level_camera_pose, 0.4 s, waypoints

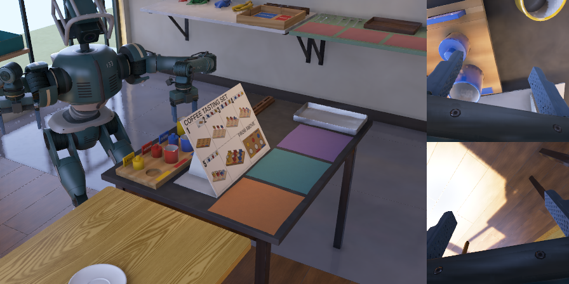R -687 794 1604, -1 100 0, 93 1 37, 110. L -121 883 1886, 1 100 0, 84 -1 55, 82. Base. Camera 1007, 0 47 88, 100 0 0
R328698651499600500593501537110 L470721721501600500584499555082 B500500500

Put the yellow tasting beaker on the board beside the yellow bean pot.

R328698651499600500593501538110 L467726741501600500584499555082
